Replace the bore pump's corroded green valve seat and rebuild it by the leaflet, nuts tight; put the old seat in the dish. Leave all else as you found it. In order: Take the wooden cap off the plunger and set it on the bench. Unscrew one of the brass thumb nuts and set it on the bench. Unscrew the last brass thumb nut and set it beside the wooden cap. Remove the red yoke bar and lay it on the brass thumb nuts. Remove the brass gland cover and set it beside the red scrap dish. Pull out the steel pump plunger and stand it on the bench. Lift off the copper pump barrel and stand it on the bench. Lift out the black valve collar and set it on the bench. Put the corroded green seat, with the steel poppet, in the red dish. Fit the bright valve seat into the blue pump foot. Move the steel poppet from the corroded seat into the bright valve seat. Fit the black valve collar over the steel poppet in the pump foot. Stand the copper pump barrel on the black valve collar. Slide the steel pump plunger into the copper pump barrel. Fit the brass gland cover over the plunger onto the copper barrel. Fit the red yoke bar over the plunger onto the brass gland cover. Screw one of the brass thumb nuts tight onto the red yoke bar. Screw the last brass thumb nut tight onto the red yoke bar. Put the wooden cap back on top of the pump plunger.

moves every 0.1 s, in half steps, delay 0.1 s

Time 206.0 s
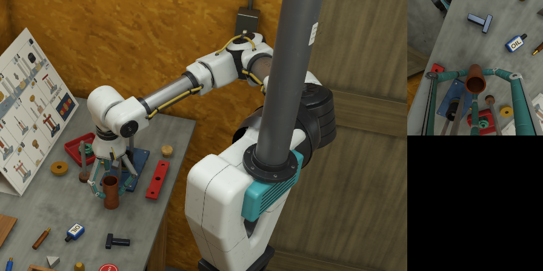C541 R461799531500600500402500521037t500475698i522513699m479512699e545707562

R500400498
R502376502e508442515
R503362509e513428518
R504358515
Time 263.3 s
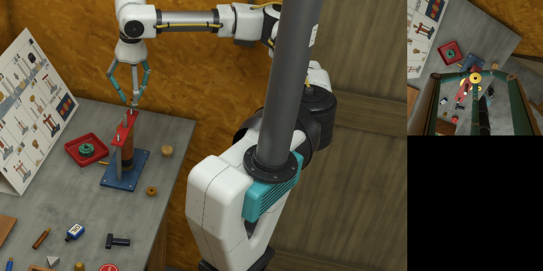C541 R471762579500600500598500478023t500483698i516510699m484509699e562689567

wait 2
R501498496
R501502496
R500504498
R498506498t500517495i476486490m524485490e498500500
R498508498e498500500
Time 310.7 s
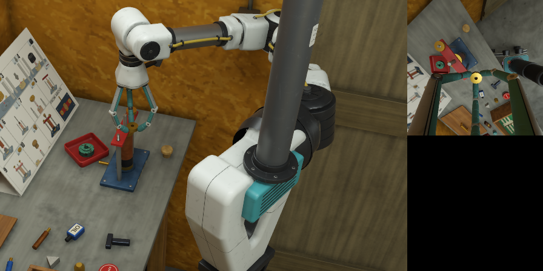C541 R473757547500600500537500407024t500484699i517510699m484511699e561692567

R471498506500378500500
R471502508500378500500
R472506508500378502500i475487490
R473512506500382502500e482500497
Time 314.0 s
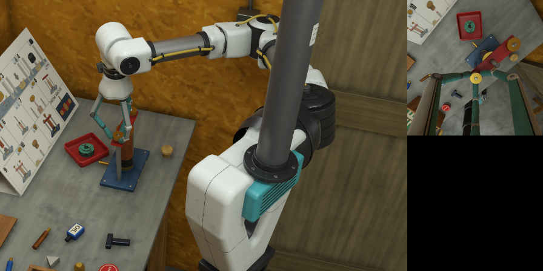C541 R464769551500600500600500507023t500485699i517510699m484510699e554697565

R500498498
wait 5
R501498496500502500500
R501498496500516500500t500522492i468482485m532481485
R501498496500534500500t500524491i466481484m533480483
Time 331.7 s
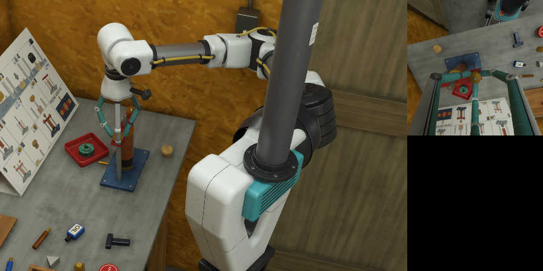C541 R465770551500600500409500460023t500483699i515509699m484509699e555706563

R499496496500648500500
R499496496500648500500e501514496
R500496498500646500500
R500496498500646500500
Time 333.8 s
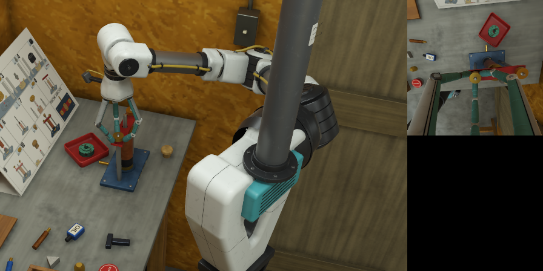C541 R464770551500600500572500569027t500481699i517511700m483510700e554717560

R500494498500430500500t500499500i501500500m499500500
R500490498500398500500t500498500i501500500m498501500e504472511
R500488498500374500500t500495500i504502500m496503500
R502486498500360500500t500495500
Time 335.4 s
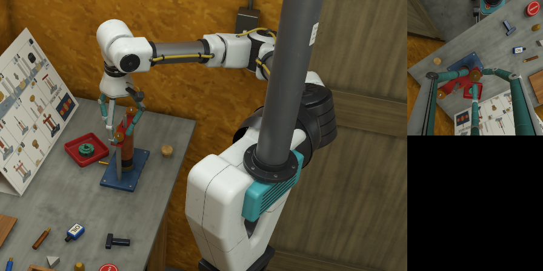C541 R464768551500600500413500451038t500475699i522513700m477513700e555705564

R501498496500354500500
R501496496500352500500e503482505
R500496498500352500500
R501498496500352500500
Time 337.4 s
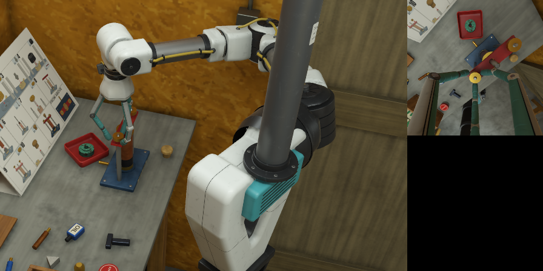C541 R464770551500600500600500508028t500479700i518510700m482510700e555699565

R501498496500536500500t500506500i495497500m505497500
R500498498500556500500t500501500i499500500m505497500e504500501
R500498498500588500500t500510496i486493495m512492495
R500498498500616500500t500521492i473486488m524485489
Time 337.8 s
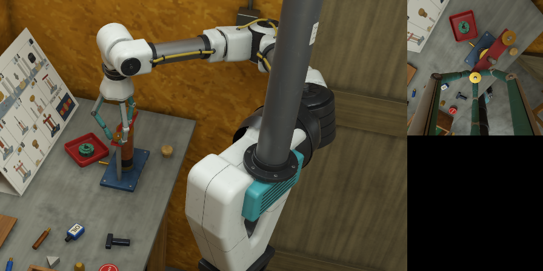C541 R464770550500600500598500481025t500481700i517509700m484510700e555699565

R500498498500634500500t500522492i472486488m525484488
R500498498500642500500t500519493i474487489m523485489
R501496496500646500500e502510498
R501496496500646500500
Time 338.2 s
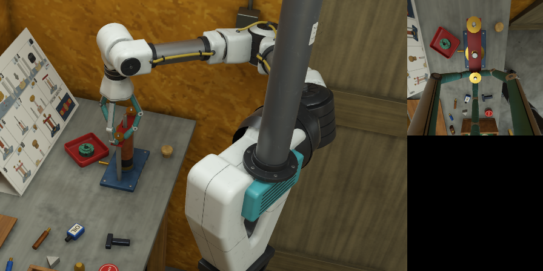C541 R464770551500600500557500417023t500482699i516509699m485509699e555702564

R501496496500646500500
R501496496500646500500t500520493i473485489m525484489
R501496496500648500500t500519493i475486489m523485489
R501498496500648498500t500520493i473485488m525484488
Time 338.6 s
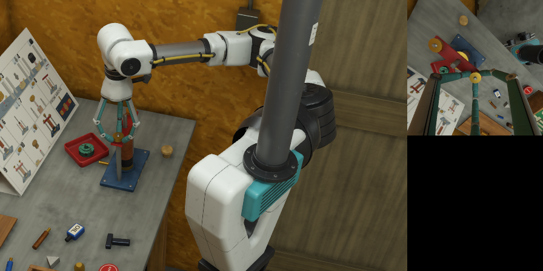C541 R464770551500600500467500405023t500482699i516509699m485509699e555704564

R501496496500648498500t500519493i475487489m523485489e500510498
R501496496500646500500t500522492i471485487m527483487
R501496496500646500500t500519494i475487490m523485490
R501496496500646500500
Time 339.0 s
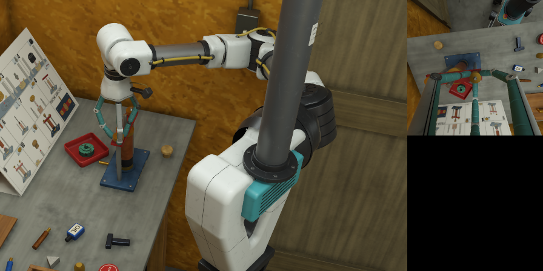C541 R464770551500600500413500451023t500483699i516509699m485509699e555706563

R501496496500646500500
R499498496500646500500m524485489
R501498496500648500500
R499496496500648500500e501512496
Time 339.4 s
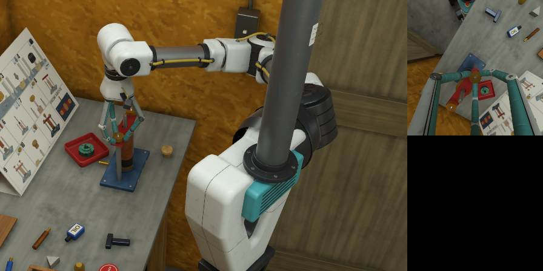C541 R464770551500600500405500531023t500482699i516509699m485509699e555710562

R499496496500648500500
R499496496500646500500
R501498496500646500500t500520493i473485488m525484488
R501498496500646500500t500523491i470483486m529482486
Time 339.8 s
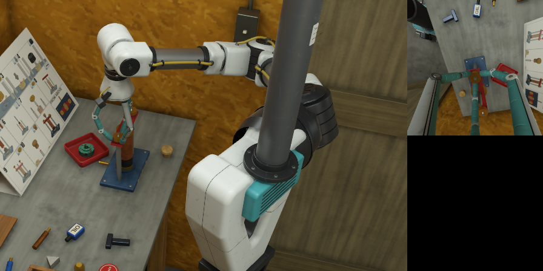C541 R464770551500600500459500591023t500482699i516509699m485509699e554712561

R499496496500646500500t500521493i472485488m526483488
R499496496500646500500t500518494i475486489m524485489e502498500
R500496498500648500500
R500496498500640500500e504494503
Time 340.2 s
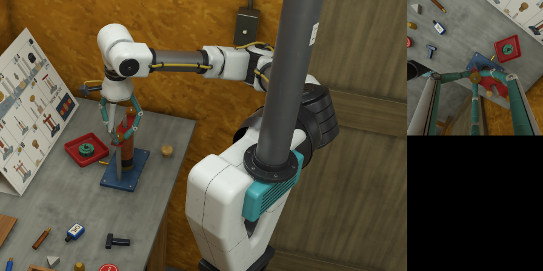C541 R464770551500600500548500588023t500483699i516509699m485509699e554714561

R501498496500602500500t500519493i473485488m526484488
Rt500518494i475486489m524485489
hold
Rm524484489
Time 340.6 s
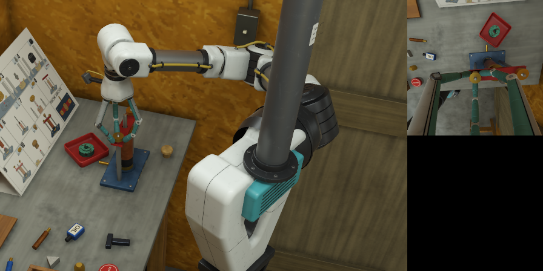C541 R464770551500600500574500567023t500483699i516509699m485509699e554714561

hold
R500496498
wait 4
R500496498502498500500t500509497i487493495m512492495
R500496498502490500500t500501500i500500501m501500500
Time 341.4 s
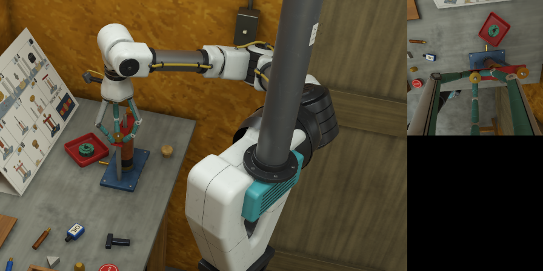C541 R464770551500600500575500567024t500482699i516509699m484509699e554714561

R500496498500470500500t500499500i501500500m499501500
R500494498500446500500t500499500i501501500m499501500
R500492498500416500500t500498499i502501499m499501499
R500488498500390500500t500498500i502501500m499501500
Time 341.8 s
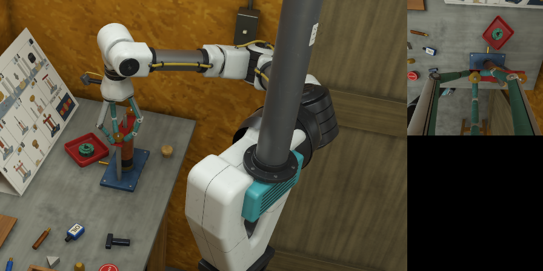C541 R464770551500600500549500587030t500479699i518511699m481511699e554713561

R501484496500374500500t500495500i504502500m496503500e503474509
R501484496500366498500m496502500e502470510
R501486496500364500500
R501492496500364500500
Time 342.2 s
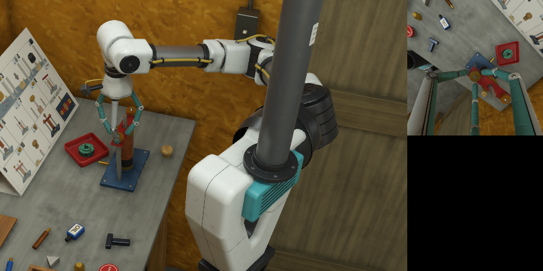C541 R464768551500600500486500599038t500474699i522512700m478513699e554709563

R500496498500364500500
R500498498500364500500t500500501
R500498498500362500500
R501496496500362500500
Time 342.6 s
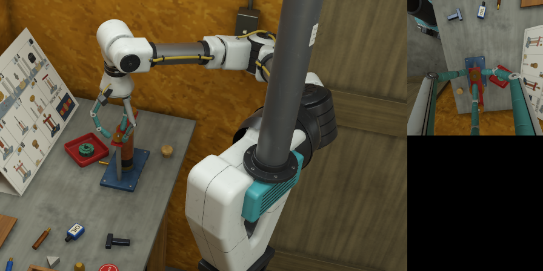C541 R464768551500600500421500561038t500474700i522512700m478512699e555707563

R501498496500362500500e505482505
R501498496500364500500
R500496498500364500500
R501498496500364500500
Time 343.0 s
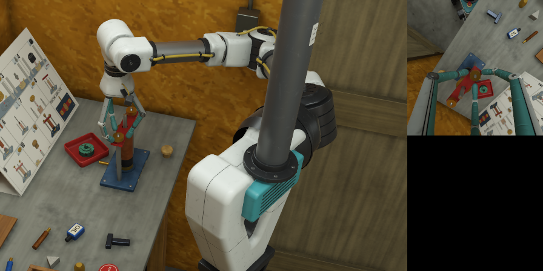C541 R464768551500600500401500488038t500474700i522512700m478513699e555704564

R501498496500362500500
R501496496500362500500
R500496498502362500500e503482505
R500498498502364500500
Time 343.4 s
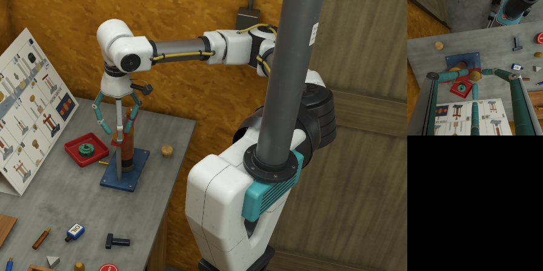C541 R465768551500600500446500416038t500474700i522512700m478513699e555702564

R500498498500364500500
R501498496500364500500
R501498496500362500500
R501498496500362500500
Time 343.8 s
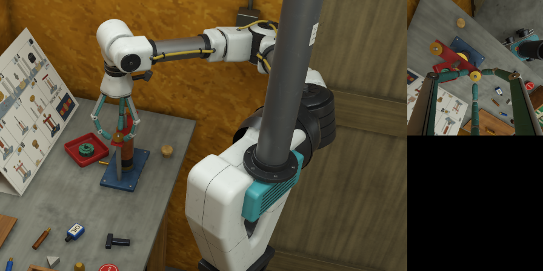C541 R464768551500600500510500401038t500474700i522512700m478513699e555700565

R500496498500362500500e504486503
R500498498500364500500
R500502498500364500500
R501508496500364500500
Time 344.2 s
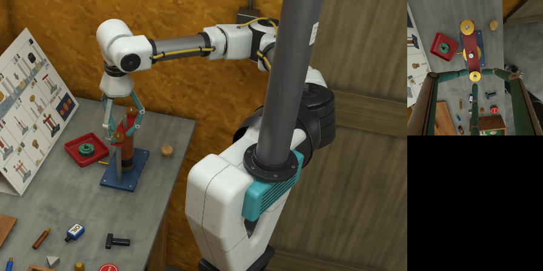C541 R464768551500600500577500436038t500474700i522512700m478513699e555698565

R501510496500362500500
R501512496500370500500e506492503
R500508498500406502500
R500502498500448502500
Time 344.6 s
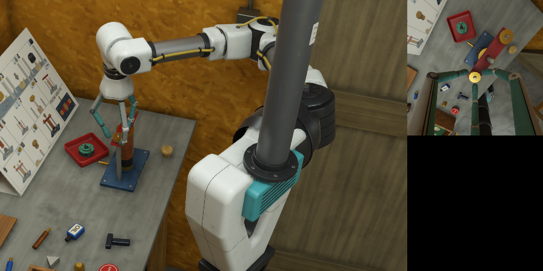C541 R465770551500600500600500502038t500474700i522512700m478513699e555698565

hold
hold
hold
hold
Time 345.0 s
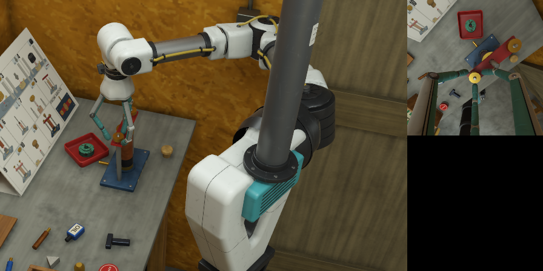C541 R464770551500600500599500511038t500474700i522512700m478513699e555697565

Rt500506500i495497500m504498501
R501498496502504500500
R501498496502508500500t500506500m504498500
R501498496502518500500t500506500i495498500m505497500
R501498496500536500500t500501500i495497500m505497500
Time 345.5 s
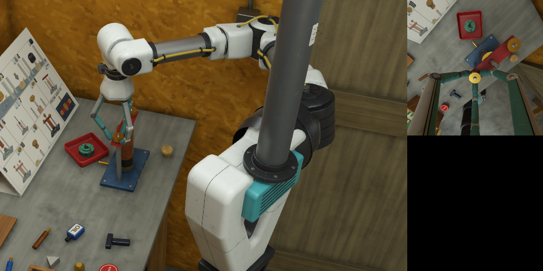C541 R464770551499600500600500507027t500480700i517510700m482511700e555697565

R500498498500556500500t500503499i498499499m502498499
R500498498500586500500t500514495i484492494m515490494
R500498498500612500500t500526490i471485487m528483487
R501498496500630500500t500533486i462479480m537477480
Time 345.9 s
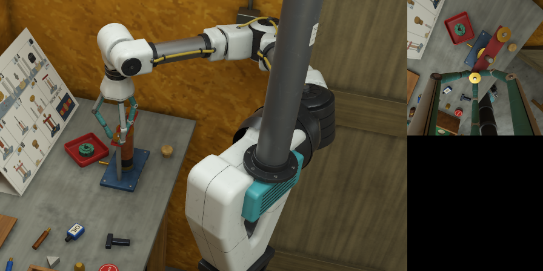C541 R464770551500600500590500457024t500483699i515508699m484511700e555699565

R501498496500638500500t500531487i463480481e502508498
R501498496500640500500t500527490i467484484m532477483
R501496496500642500500t500528489i464484483m532474482
R501496496500642500500t500526490i465486484m530474484
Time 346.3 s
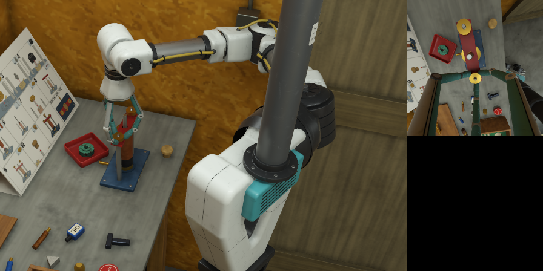C541 R465770551500600500542500409023t500483699i516506699m485513699e555701565

R499496496500642500500t500521493i472490489m523477488
R499496496500642500500i472490489
R499496496500642500500t500522492i470489487m526477486e502510498
R498498498500642500500t500525490i467487485m530475484
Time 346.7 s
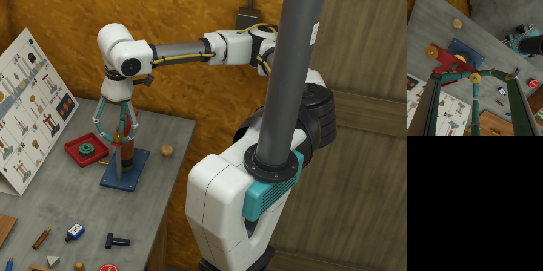C541 R465770551500600500455500411023t500483699i515508699m484511699e555703564

R498498498500640500500t500528489i463484483m533473482
R498496498500640500500t500530488i462484481m535472480
R498496500502642500500
R498496500502642500500m534472481
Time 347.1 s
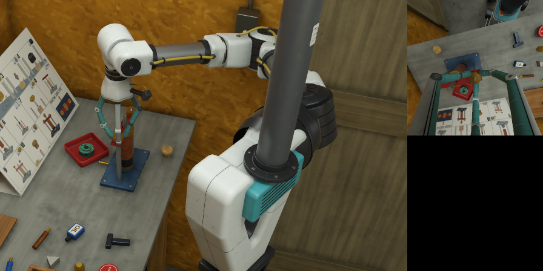C541 R465770550500600500408500460023t500483699i515508699m484511699e555706564

R498496500502638500500e502508498
R498496500500620500500
R498496502500598500500t500529489i461485482m534471481
R500496502500582500500
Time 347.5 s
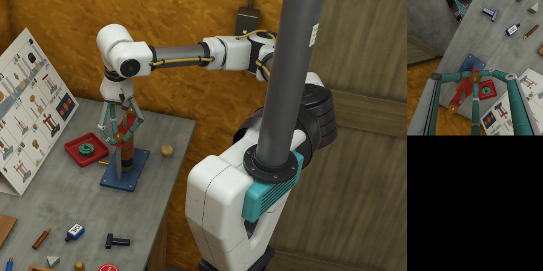C541 R464770550500600500406500534023t500483699i515508699m484511699e555707563

R500496502500574500500
R500496502502572500500i461486482m533470481
R502496500502570500500
R502496500502558500500
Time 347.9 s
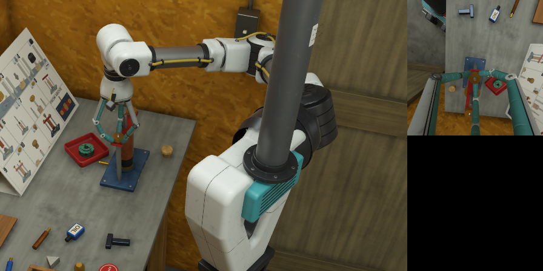C541 R464770550500600500423500564023t500483699i515508699m484511699e555709563

R502496502500542500500
R502496502500530500500
R502496500500526500500
R502496500502524500500i460487482m533469480
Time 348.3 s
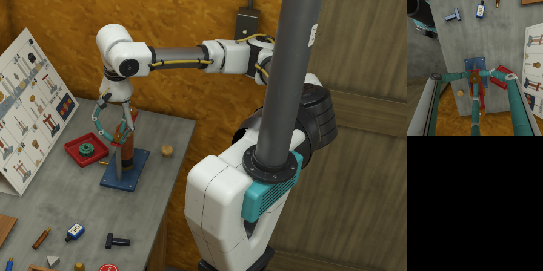C541 R464770550500600500439500579023t500483699i515507699m484511699e555710562

R502496500502524500500
R502496500500524500500
R500498498500496500500
Ri460489482m532468480
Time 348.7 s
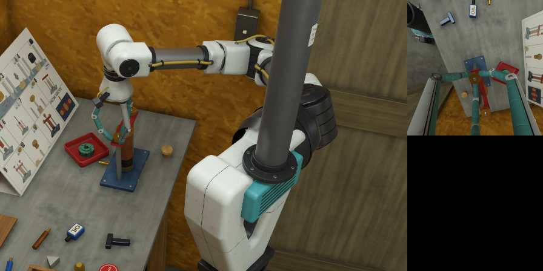C541 R464770550500600500447500585023t500483699i515507699m484511699e555710562

hold
hold
hold
R502496498t500520493i473490489m526480488
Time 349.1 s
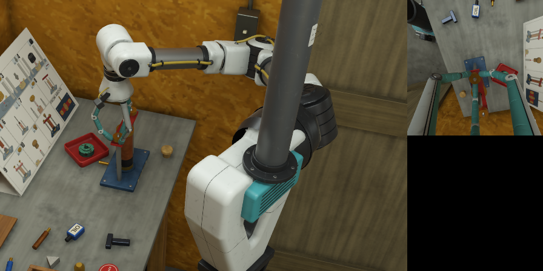C541 R464770550500600500442500582023t500483699i514508699m483511699e554710562

Rt500506498i492497497m507493497
Rt500499500i501500500m499500500
R502494498t500499500i501501500m499500500
R500484498t500499500i500501500m498500500
R502470498t500498500i500501500m498500500
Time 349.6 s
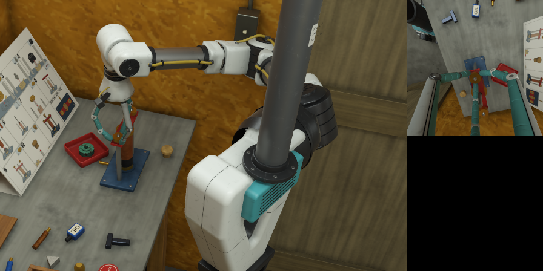C541 R464770550500600500443500582028t500481699i517509699m481512700e555710562

R507450505500496500500t500494500i505504500m495502500
R518434515500488500500t500489500i510506500m493504500
R539430534500474500500t500492500i508505500m495503500
R562436556500460500500i504502500
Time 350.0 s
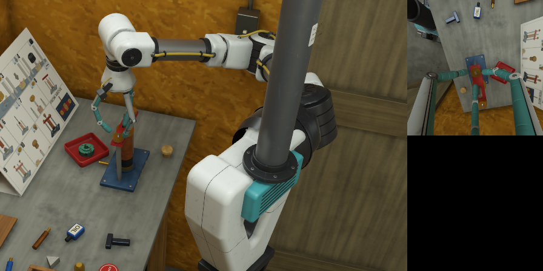C541 R467761553500600500438500578047t500470699i525515699m474515700e557706564

R582456575500448500500
R592478585500440498500
R592506587500440498500
R585534582500442498500
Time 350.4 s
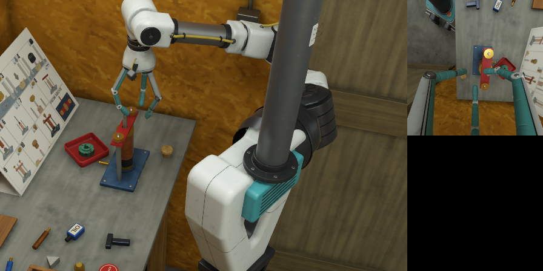C541 R481756566500600500417500556048t500470699i526515699m474515700e571701565

R576566570500450500500
R566592561500456500500e571504489
R553612549500466500500
R541622539502472500500
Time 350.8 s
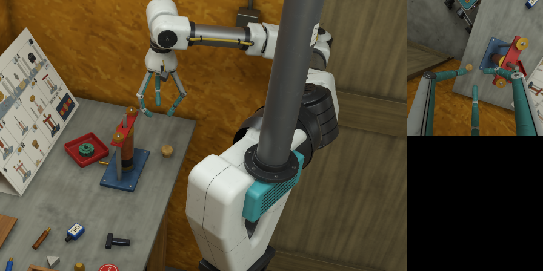C541 R492770577500600499405500532048t500470699i526515699m474515700e583701563

R530630527502480500500
R524628518502486500500
R517616511502490500500
R510598503
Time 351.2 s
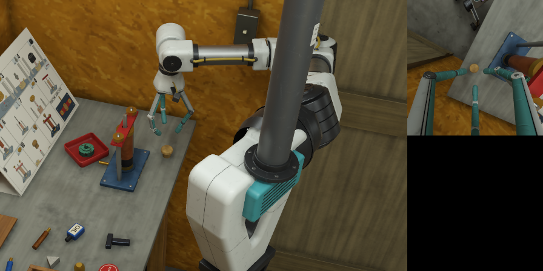C541 R497791581500600499403500523048t500470699i526515699m474515700e586707561

R504570501
R502546498
R500524498
hold
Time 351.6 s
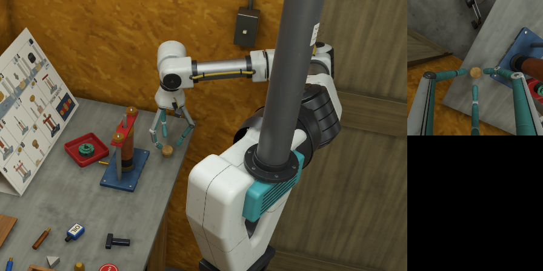C541 R497801582500600500402500522048t500470699i526515699m474515700e585711560

hold
hold
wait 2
R499508496
R499522496
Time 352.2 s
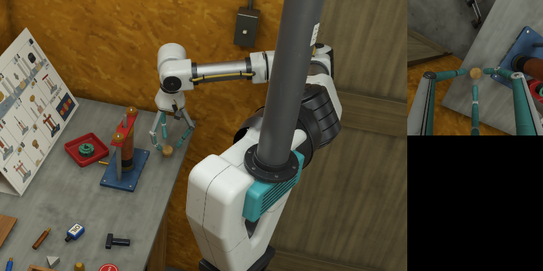C541 R497802582500600500402500522048t500470699i526515699m474515700e585711560

R499538496
R499546496
R498542498
R501532496
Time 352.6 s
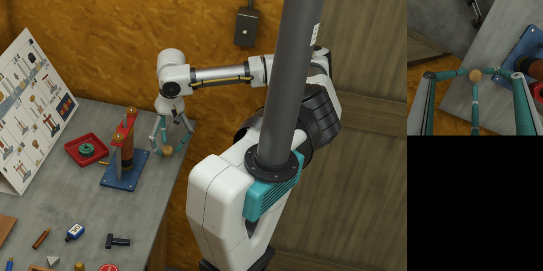C541 R497808582500600500402500522048t500470699i526515699m474515700e583714559

R500518498
hold
hold
hold
